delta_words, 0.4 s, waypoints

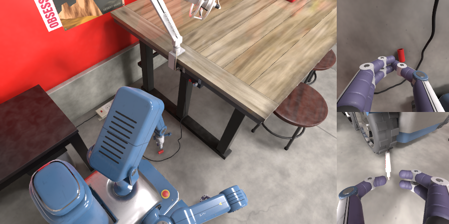R 249 1425 311, -80 60 -3, -15 -14 98, 24, tips 0 -21 130, 12 20 131, -12 20 130. L -15 1418 727, 1 100 0, 25 0 -97, 0, tips 0 5 145, 12 -4 146, -12 -4 146. Camera 1491, 3 81 58, 100 -3 0

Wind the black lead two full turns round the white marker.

R left 1 down 11 near 10 tipaway 10 ccw 15 tipleft 3 open 1t500500500i500500501m500500501 L right 0 tipaway 0t500499499i500502499m500502499
